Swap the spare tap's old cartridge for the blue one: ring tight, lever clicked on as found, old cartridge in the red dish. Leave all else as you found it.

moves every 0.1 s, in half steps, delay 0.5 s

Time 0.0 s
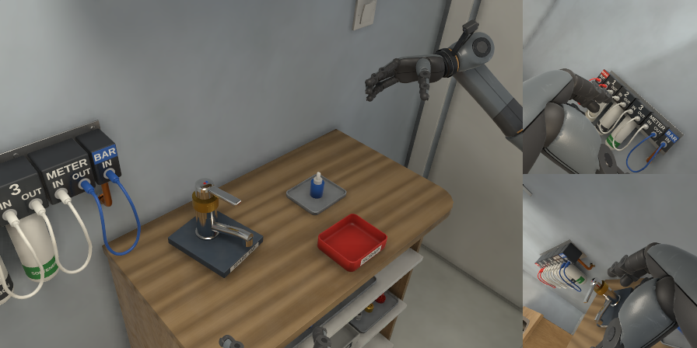C537 R574617477450527418416510554096t517487622i529606624m506607625r482607621e680662479 L506624329466513593593517531096t517513622i529394624m506393625r482393621e624663284

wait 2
Lr501511502
Lr504542495
Lr505562468
Lr503550450
Lr501522458
hold
Lr500501493
Lr500499495
L497506522503506497500t500494502i499506501m500506500
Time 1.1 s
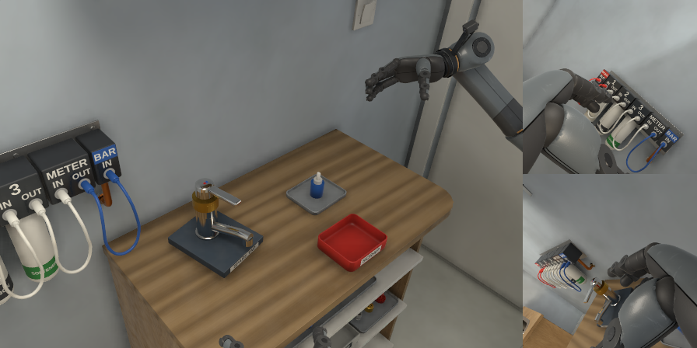C537 R574617477450527418416510554096t517487622i529606624m506607625r482607621e680662479 L506624329466513593593517531096t517513622i529394624m506393625r487450602e624663284

L492516554507514492500t500489502i499511501m500512500
L487526599509524486500t500488501i499511500m500512500
L485534643509534480500t500488500i499512500m500512500
L491532666507540475500t500490500i499512500m500512500
L503526675503540473500t500494500i499506500m500506500
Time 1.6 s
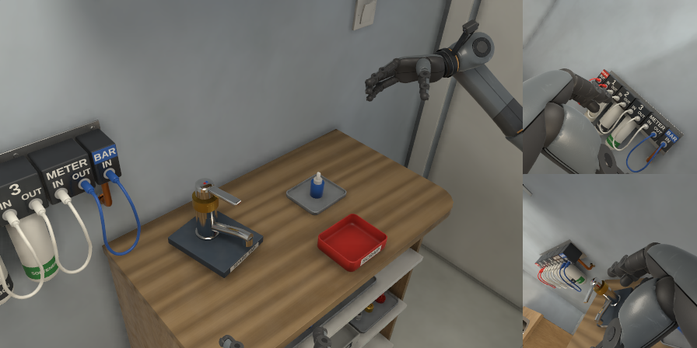C537 R574617477450527417416510554096t517487622i529606624m506607625r482607621e680662479 L506624329467513593594517531096t517513622i529394624m506393625r487460568e624663284

L516520673498538476500t500494500i500504500m500505500
L528516675493538478500t500499500i500501500m500501500
L537512667487534483500t500488499i499507500m500506499r500500498
L544510661482532483500t500498500i500501500m500502500r500500499
L553508652477530486500t500490500i500505500m500506500e378464559
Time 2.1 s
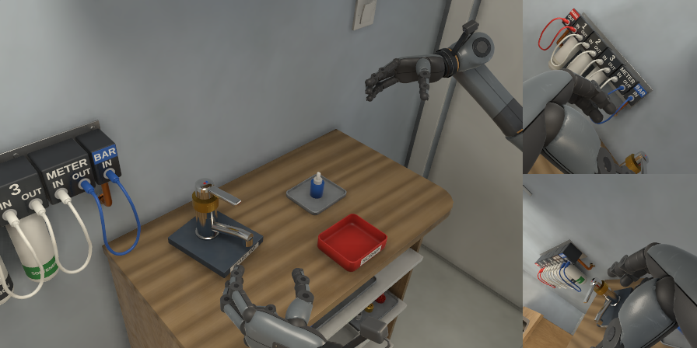C537 R574617477450527418416510554096t517487622i529606624m506607625r482607621e680662479 L504631364497509600600499504065t517495624i527415625m506413625r487460567e608664283

L558508645472526490500t500503500i500498500m500499500r500500501e387466577
L560508633468520495500e398464587
L561510623466516499500m500497500e410462596
L560512609465510503500e423462600
L555512599463506508500t500501500e434460606
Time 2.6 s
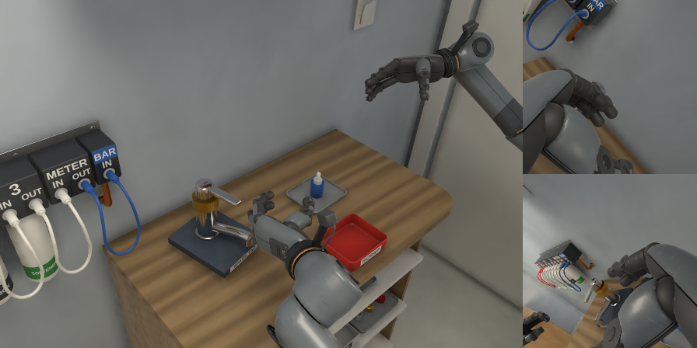C537 R574617477450527418416510554096t517487622i529606624m506607625r482607621e680662479 L515635410531516594594479472052t517487624i527419625m506418624r487460566e575656289

L548514587464500513500e446458606
L542512576464494517500e458456602
L529510563467488522500
L519506555469484527500
L508502545472478531500
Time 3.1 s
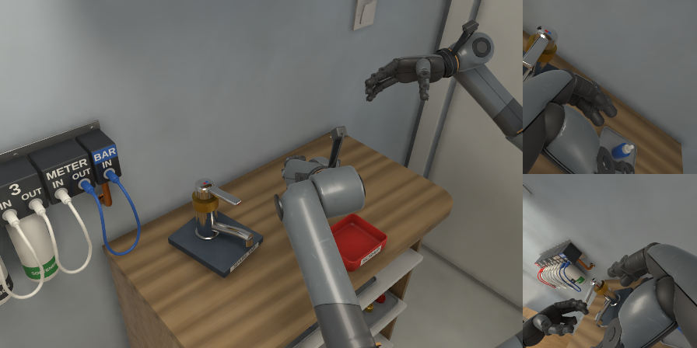C537 R574617477450527418416510554096t517487622i529606624m506607625r482607621e680662479 L530639440546538580588467465055t517489624i527418625m506417624r487460566e549647313

L496494537477474535500
L488488528484474535500
L487484519490478528500
L490488509496488518500
L495494502499496508500
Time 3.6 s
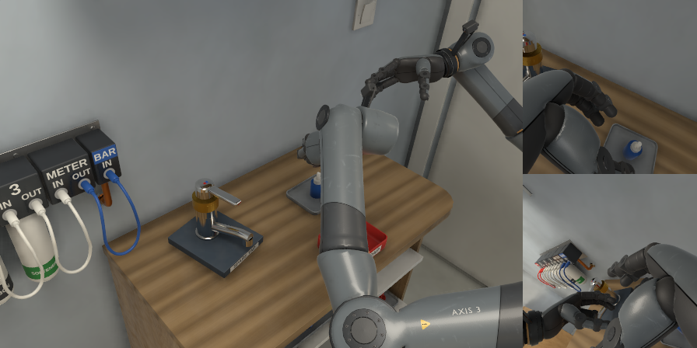C537 R574617477450527418416510554096t517487622i529606624m506607625r482607621e680662479 L539644460531569566595474482056t517489624i527418625m506417624r487460567e538635340

hold
hold
hold
B502500505
B508500518
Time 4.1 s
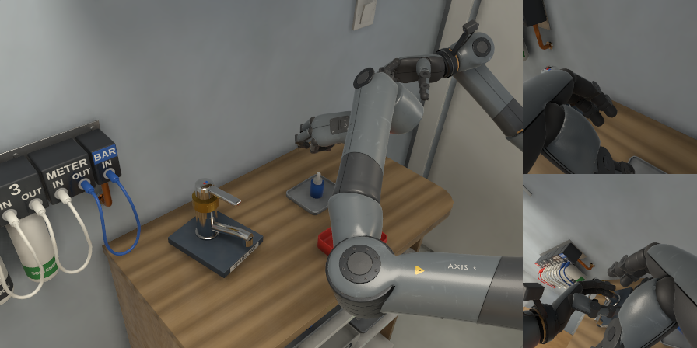C537 R574617477450527418416510554096t517487622i529606624m506607625r482607621e680662479 L535641467498581559600500504056t517489624i527418625m506417624r487460567e537625356

B515500536
R492502499 L492504497 B521501552
R491502497 B526502562
B529502567
L499498497500498500500 B528502565
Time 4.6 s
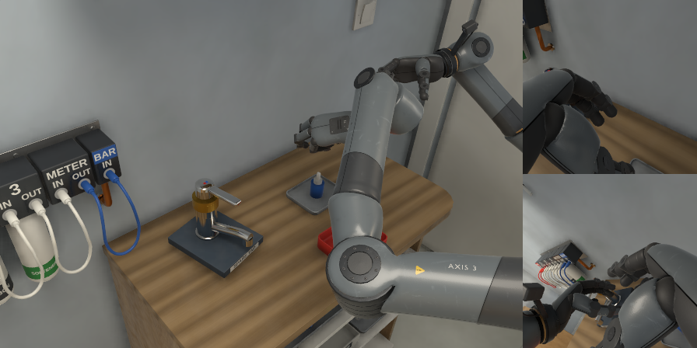C537 R573617477451527417416510553096t517487622i529606624m506607625r482607621e680662479 L534641466497581559600500505056t517489624i527418625m506417624r487460567e537624356

B526502561
L504498499500500500500 B522501552
B516501537
L504498501 B509500520
hold
